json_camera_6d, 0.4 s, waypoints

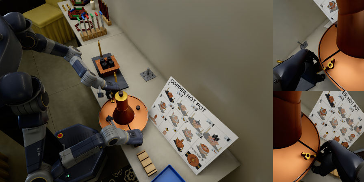R -10 267 950, 2 61 79, 91 -34 23, 35, tips 15 12 124, 16 81 125, 7 43 70, -10 40 61, -21 39 56. L -139 34 1125, 2 61 79, -91 33 -23, 32, tips 15 -14 125, 15 -79 126, 7 -43 71, -10 -40 62, -22 -40 55. Base. Camera 1741, -1 -62 -79
{"right": {"position": [-0.010, 0.267, 0.950], "rotation": [-0.408, -0.717, 0.566, 0.913, -0.337, 0.231], "gripper": 0.035, "thumb": [0.015, 0.012, 0.124], "index": [0.016, 0.081, 0.125], "middle": [0.007, 0.043, 0.070], "ring": [-0.010, 0.040, 0.061], "little": [-0.021, 0.039, 0.056]}, "left": {"position": [-0.139, 0.034, 1.125], "rotation": [0.403, 0.722, -0.563, -0.915, 0.332, -0.229], "gripper": 0.032, "thumb": [0.015, -0.014, 0.125], "index": [0.015, -0.079, 0.126], "middle": [0.007, -0.043, 0.071], "ring": [-0.010, -0.040, 0.062], "little": [-0.022, -0.040, 0.055]}, "base": [0.000, 0.000, 0.000]}

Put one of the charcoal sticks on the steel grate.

{"right": {"position": [-0.011, 0.267, 0.950], "rotation": [-0.408, -0.715, 0.568, 0.913, -0.337, 0.231], "gripper": 0.036, "thumb": [0.015, 0.011, 0.124], "index": [0.015, 0.083, 0.126], "middle": [0.007, 0.043, 0.074], "ring": [-0.010, 0.040, 0.064], "little": [-0.021, 0.039, 0.058]}, "left": {"position": [-0.142, -0.013, 1.068], "rotation": [0.403, 0.720, -0.564, -0.915, 0.332, -0.230], "gripper": 0.032, "thumb": [0.015, -0.014, 0.125], "index": [0.015, -0.080, 0.126], "middle": [0.007, -0.044, 0.074], "ring": [-0.010, -0.041, 0.066], "little": [-0.021, -0.040, 0.059]}, "base": [0.000, 0.000, 0.000]}
